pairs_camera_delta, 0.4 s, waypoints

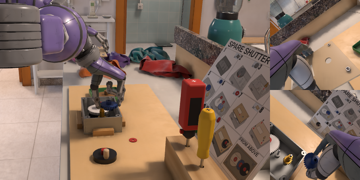R -71 34 891, -4 94 33, 93 -9 34, 26, tips 15 18 125, 15 74 125, 6 45 64, -10 42 56. L -184 -153 1353, 8 95 32, -98 13 -15, 96, tips 15 16 120, 21 -112 120, 5 -113 121, -12 -112 119. Base. Camera 445, 3 -94 -33

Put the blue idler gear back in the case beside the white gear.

R: position x=-28 y=-19 z=+80 rotation rx=+0.0 ry=-5.0 rz=-1.8 grip=-15 thumb thumb_x=+1 thumb_y=+10 thumb_z=-1 index index_x=+2 index_y=-10 index_z=-1 middle middle_x=+0 middle_y=+0 middle_z=+0 ring ring_x=+0 ring_y=+0 ring_z=+0 | L: position x=+0 y=+0 z=+0 rotation rx=-0.1 ry=+0.0 rz=+0.0 thumb thumb_x=-2 thumb_y=-9 thumb_z=+2 index index_x=-1 index_y=+11 index_z=+3 middle middle_x=+0 middle_y=+2 middle_z=+0 ring ring_x=+0 ring_y=+6 ring_z=+2 | base forward=+0 left=+0 turn_left=+0.0
